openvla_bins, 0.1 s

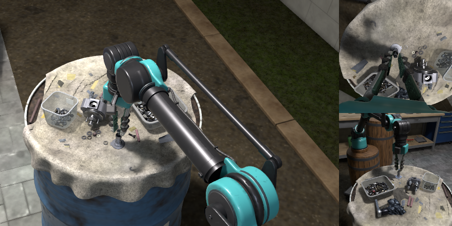R -150 43 1283, -11 72 69, -90 -36 24, 17. Camera 1009, 11 -72 -69

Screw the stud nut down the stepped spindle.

128 128 128 132 98 100 38
